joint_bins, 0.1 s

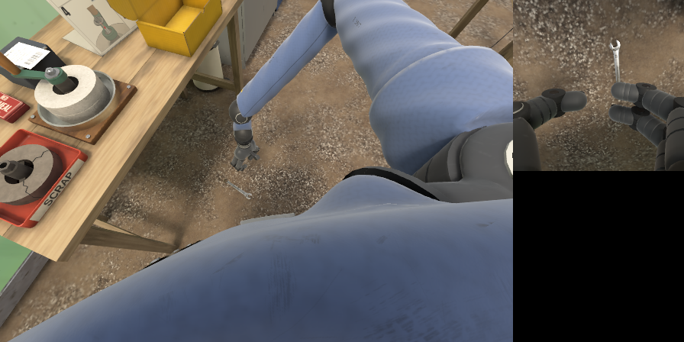R joints 81 23 -137 102 -42 -17 51, 576 -138 321, -1 -1 -100, -41 91 0, 27, tips 0 -25 159, 15 24 160, -15 24 160. Torso joints 495. Base. Head -20 66. Camera 112 -24 1286, 38 -14 -92, -34 -94 0

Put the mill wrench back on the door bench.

117 128 137 119 125 125 117 45 128 128 128 128 128 128 128 128 128 128 128 128 128 128 128
